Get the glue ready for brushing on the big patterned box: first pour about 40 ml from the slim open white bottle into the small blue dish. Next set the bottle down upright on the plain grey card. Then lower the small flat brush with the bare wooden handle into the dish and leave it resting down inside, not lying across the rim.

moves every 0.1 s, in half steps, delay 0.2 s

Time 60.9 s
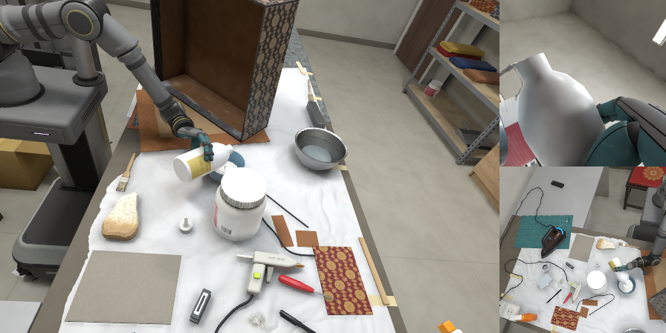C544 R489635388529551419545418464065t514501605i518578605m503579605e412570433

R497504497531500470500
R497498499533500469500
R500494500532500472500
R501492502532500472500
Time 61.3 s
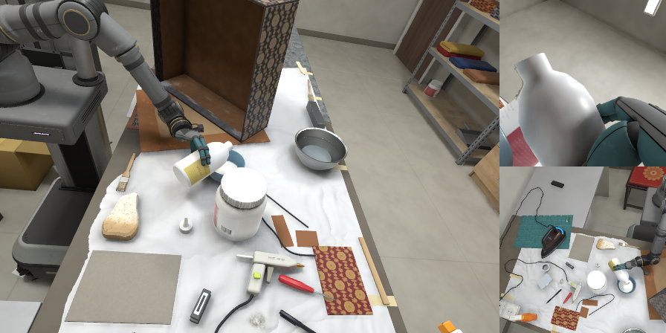C544 R489637388538559428531419450065t514501605i518578605m503579605e412569431

R503490503532500472500
R504490505530500473500
R504490505525500477500
R502490506518500482500
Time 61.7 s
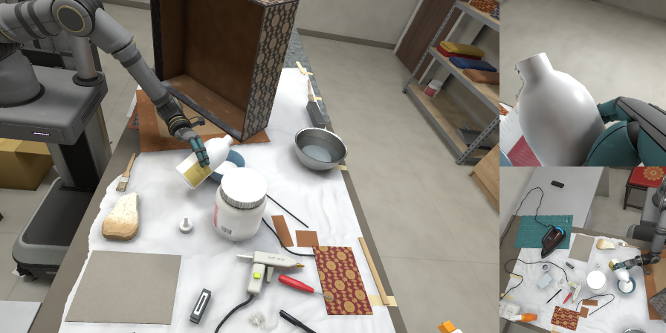C544 R490636389548563439518425436065t514501605i518579605m503579605e410566429

R502492504514500488500
hold
hold
hold
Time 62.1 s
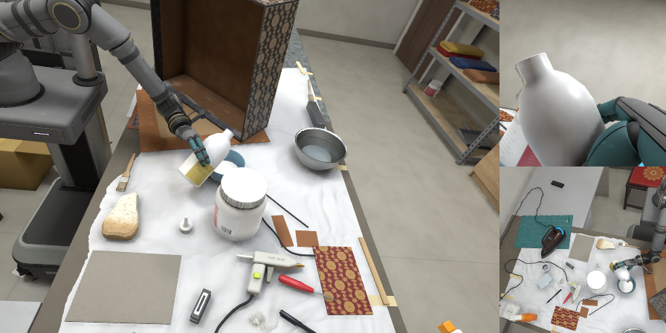C544 R491635390556564447509432427065t514501605i518579605m503579605e409564427

hold
hold
hold
hold
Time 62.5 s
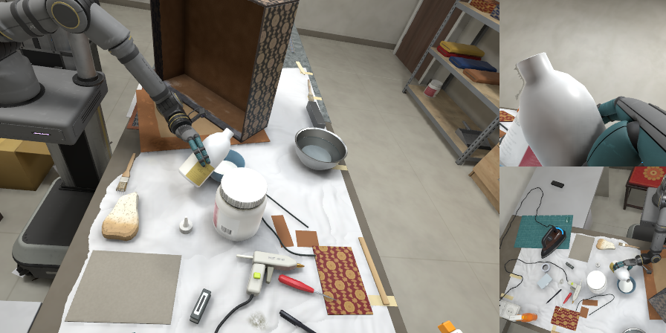C544 R491635390557564448508433426065t514501605i518579605m503579605e409564427

hold
hold
hold
hold
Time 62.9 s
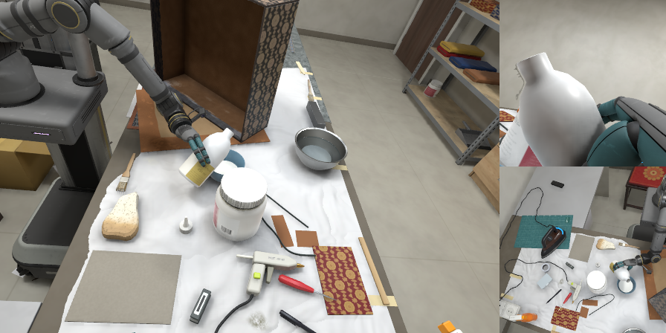C544 R491635390557564448508433426065t514501605i518579605m503579605e409564427

hold
R494494490503500497500
R489488479506502493500
R482476457511504485500
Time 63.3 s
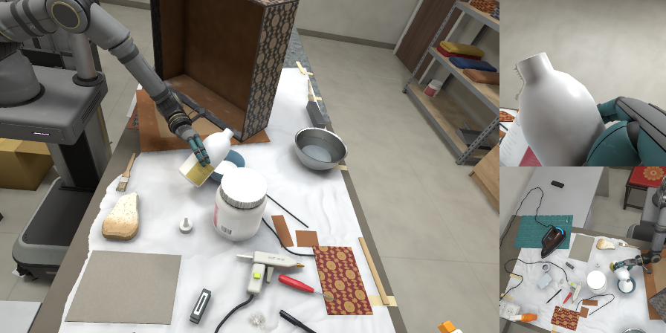C544 R491635390557564448508433426065t514501605i518579605m503579605e409564427

R475468439518506480500
R466458419523508473500
R460452404528508469500
R457448397529510466500
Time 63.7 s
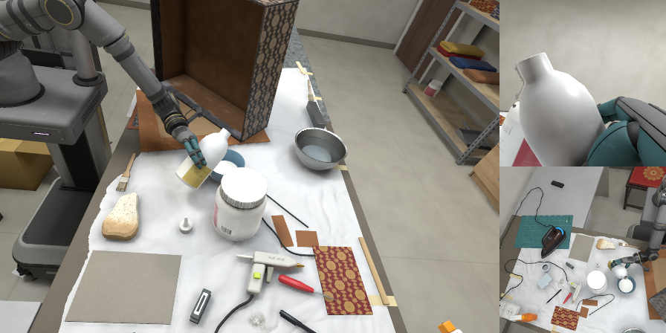C544 R489632385560563451502437423065t514501605i518579605m503579605e407560424

R456450395529510466500
R456458395529510464500
R458468394529510464500e465474463
R458484394530510464500e471484462
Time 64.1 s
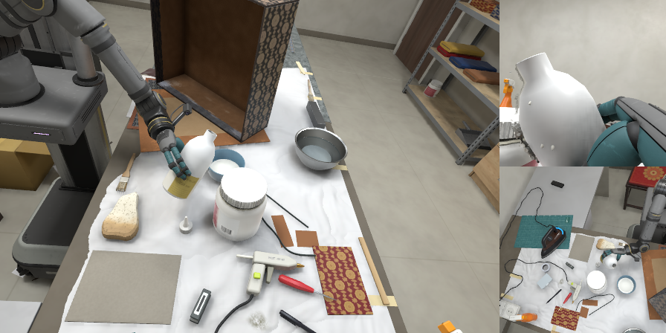C544 R482624369569558457488451414065t514501605i518579605m503579605e401552417

R456496395531510465500
R456506395531510465500
R456512395529510466500
R458518398527508467500
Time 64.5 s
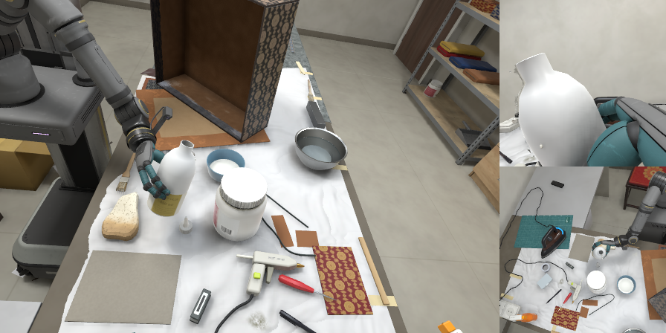C544 R476620354578550461476467409065t513501605i518579605m503579605e395549410

R458524398525508470500
R459534402521506476500
R460546404515504483500
R464558413
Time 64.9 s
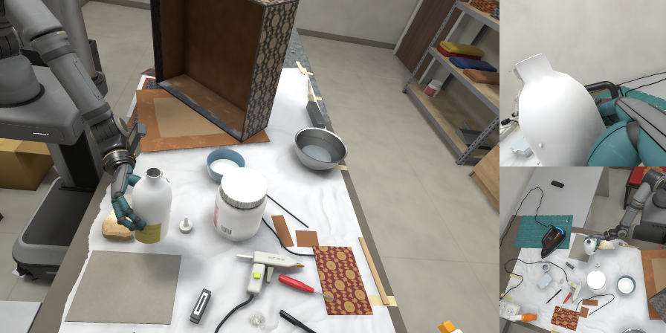C544 R469623335585539465466491407065t513501605i518579605m503579605e392551401

R468566422
R474568442
R481564458
R488552477
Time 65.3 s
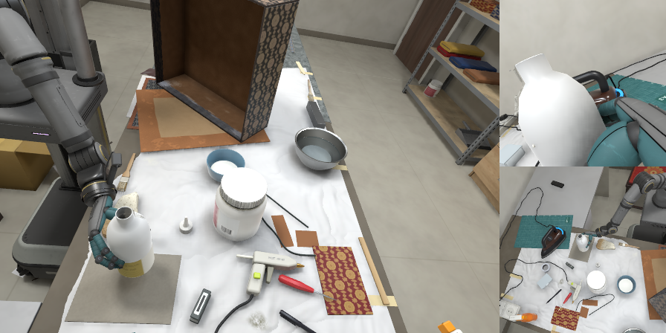C544 R463632320588534466464500407065t513501605i518579605m503579605e391559392

R494538490
R497524497
hold
R498504501
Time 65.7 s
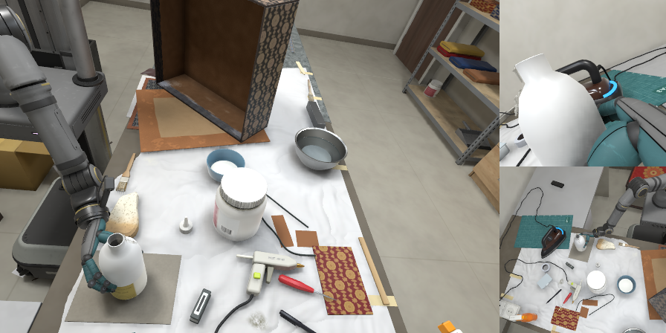C544 R460642314587534466464500407065t513501605i518579605m503579605e391567387

hold
R498500501
hold
hold
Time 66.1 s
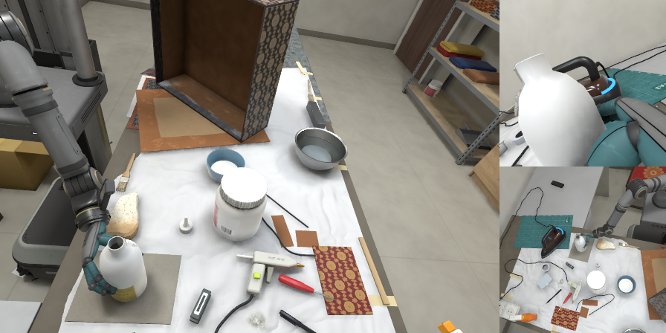C544 R460643314588534466464499407065t513501605i518579605m503579605e392568386

hold
hold
hold
hold
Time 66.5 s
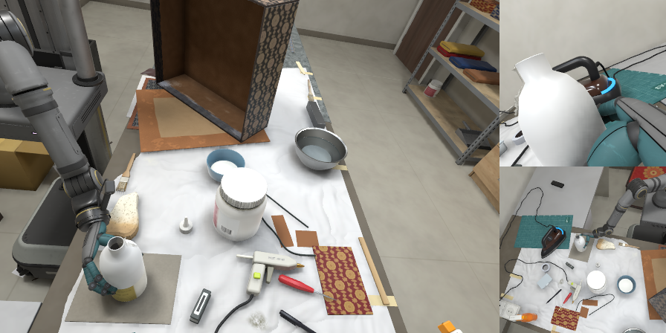C544 R460644314587534466464500407065t513501605i518579605m503579605e392568386

hold
hold
hold
Rt502537495i499475499m500487499
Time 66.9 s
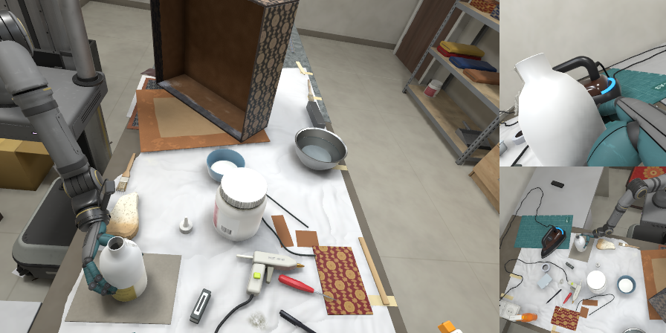C544 R460644314587534466464500407065t513501605i518579605m503579605e392568386

Rt501518500i499489501m500494500
Rt500499500i500501500m500501500
hold
Rt500499500i500501500m500501500
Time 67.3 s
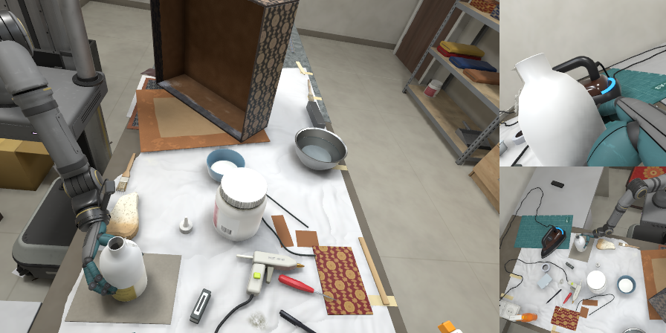C544 R460644314587534466464500407065t513501605i518579605m503579605e392568387

Rt500499500i500501500m500502500
Rt500497500i500503500m500504500
Rt500491499i500507499m500509500
Ri500508498m500507500
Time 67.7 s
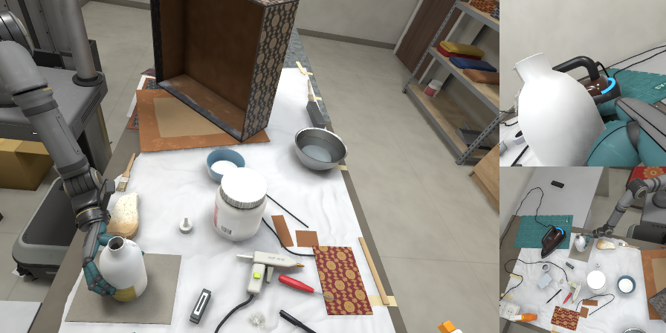C544 R460644314587534466464499407070t514498604i518581605m503581605e392568386

Rt499495499i500505499
Ri500501500
hold
hold
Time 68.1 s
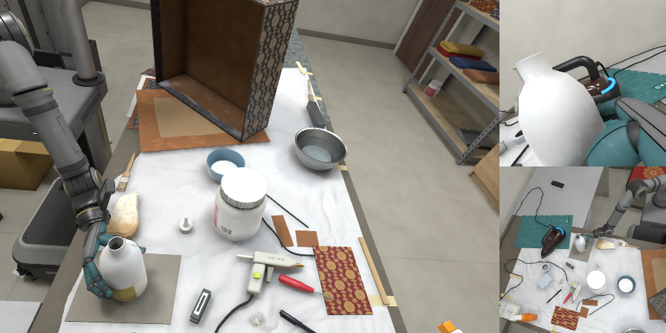C544 R460644315587534466464500407080t513490603i518590604m503589605e392568387

R492496501
R483494505
R464488513
R447480520t500501501i500499501m500499500
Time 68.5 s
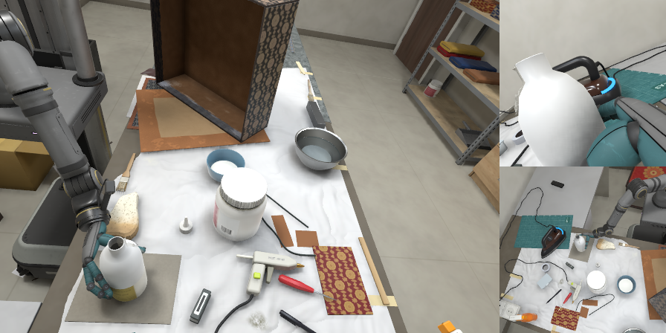C544 R460644315587534466464500407080t513489603i518589604m503589605e392568387

R434476529499496503500t500504501i500498501
R432474539496490506500t500501500i500499500m500500499
R442478548492482512500t500504501i500498501m500499500e477450518
R458482554487474516500t500513503i500492502m500496501
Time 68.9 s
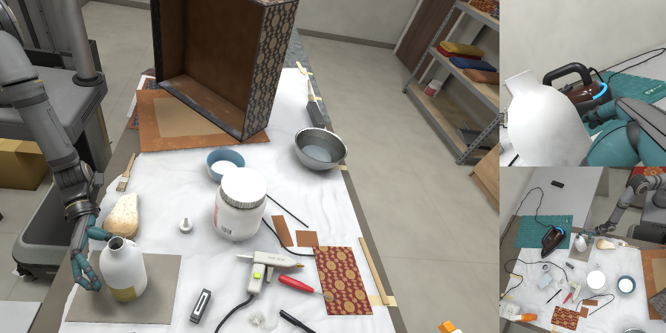C544 R454642317587534466464499407080t513490603i518588605m503589605e388562387

R473486561485468521500t500503501i500496500m500496500
R482488561481464523500t500505501i500495501m500497500
R487490562482462525500t500495499i500503499m500501500
R489490563480462525500t500500499i500498499m500496500
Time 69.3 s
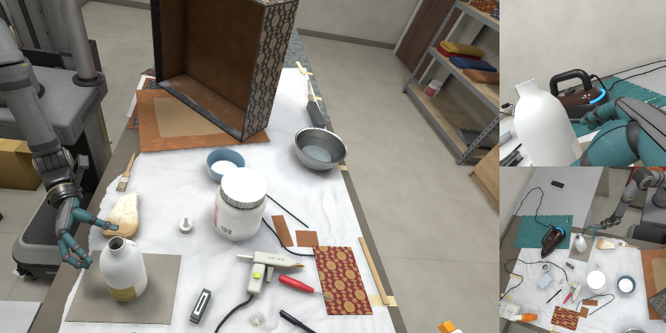C544 R445638327588540475477491403072t513498606i518581606m503586606e385555390

R490490565482462525500
R490490565480460525500t500503500i500496500m500495500
R490490565482460525500t500503500i500495500m500495500
R490490565481460527500t500505500i500495500m500495500
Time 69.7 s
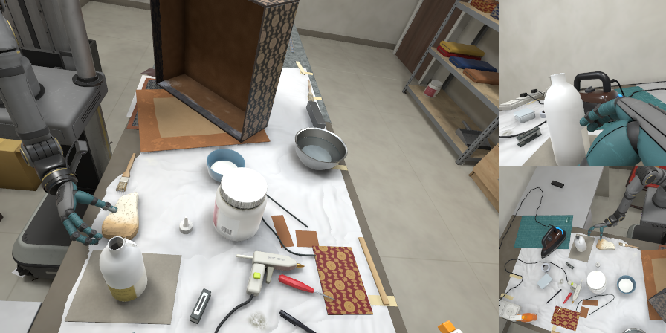C544 R444637337586550487497480402072t513497605i518580606m503583605e383549393

R490492565483462527500t500508500i500496500m500495500
R490494565481462527500t500503500i500496500m500495500
R490498565482462525500t500502500i500496500m500495500
R490500565482460525500t500502500i500496500m500495500
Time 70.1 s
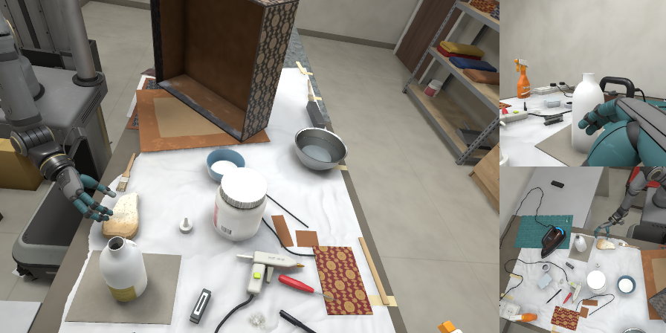C544 R442636348578562500522471407061t513502605i518575605m503577605e380544398

R491504567482460525500m500496500
R493504566480460525500i500497500m500496500
R493506566481462527500t500502500i500498500
R493506566481462527500t500503500i500498500m500497500e494480533
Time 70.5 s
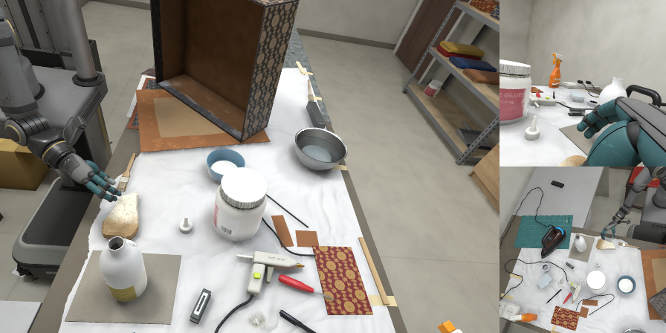C544 R441636359567574509547467418052t513505605i518570605m504571605e378540402

R491506567483462527500
R491508567482460525500t500503500i500498500m500498500
R491508567482460525500t500503500i500498500
R493508566480460525500t500504500i500497500m500498500
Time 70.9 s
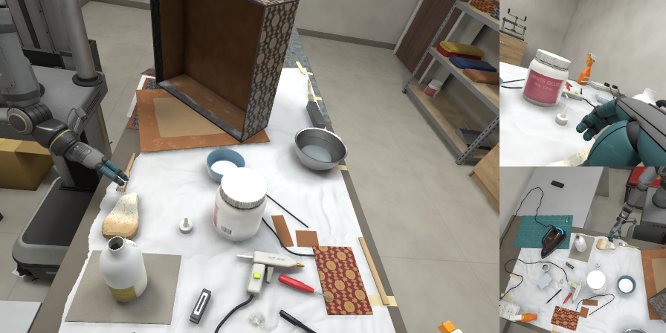C544 R440638372550586513571469437046t513508605i518567605m504567605e376536407

R493508568481462527500m500498500
R493506568481462527500t500505499i500496499m500497499
R492506568483462527500t501516497i500489498m500494498
R492508568482462525500t500502500i500498500m500498500
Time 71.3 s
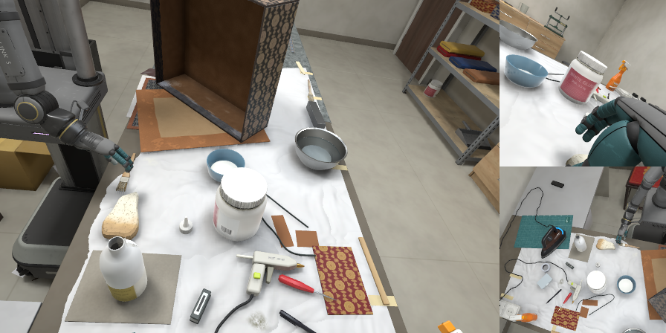C544 R438640384533593513587475458040t513512605i518565605m504565605e374534412

R492510568482462525500t500502500i500500501
R493510568482462525500t499497501i500503501m500501501
R493518561484464524500m500499500
R494528552485470521500
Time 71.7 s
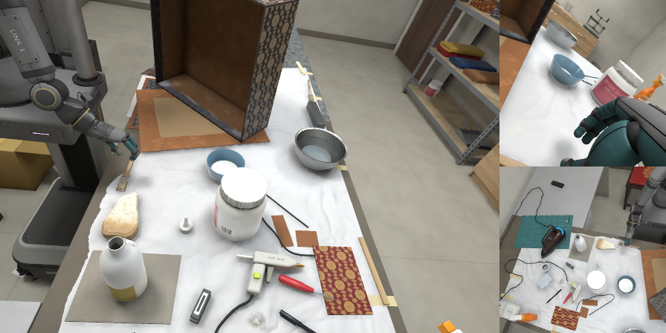C544 R437641394518598509596484478028t513520604i518559605m504561605e372531417

R495542539489478515500
R495552526493486509500
R497550514496492506500
R498542505
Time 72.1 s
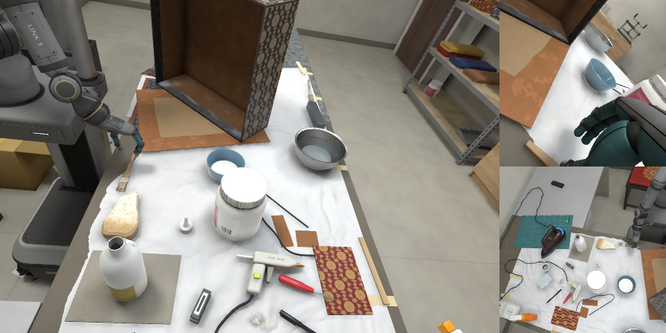C544 R436646404502600501600498499030t513518605i518561605m504561605e374531419

R498526501
R497514499
hold
hold
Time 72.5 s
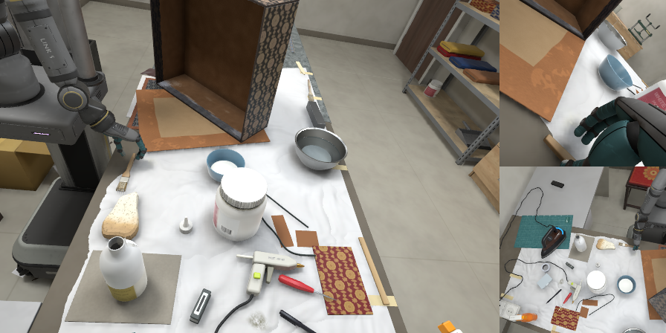C544 R436653406499600500600501503030t513518605i518561605m504561605e381535417

hold
Rt500503500i500497500m500497500
R497504499t501507499i500496500m500498500
R497508499t500501500i500499500m500500501
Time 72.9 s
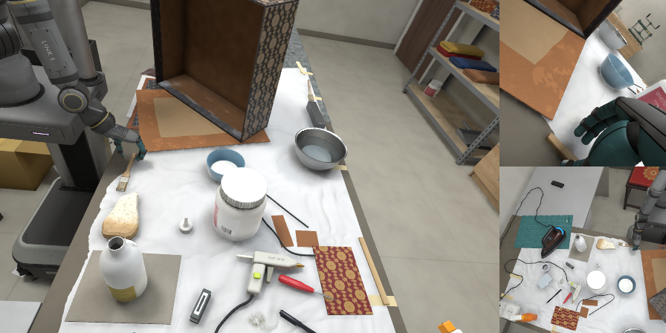C544 R436654406500600500600500503030t513518605i518561605m504561605e381535417

R497512499502498499500t500504499i500497499m500499500
R499514498t500499500i500499500
R499514498
R499514498m500499500
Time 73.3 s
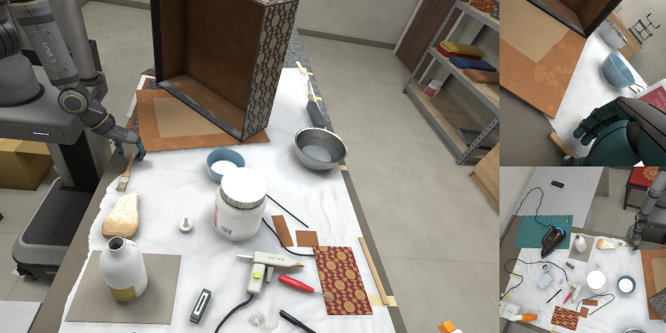C544 R435655406500600500600500503024t513522604i518558605m504559606e382536417

R497514499e516510506
R497514499e516510506
R497510499e513508505
R497498499i500501500e499500498
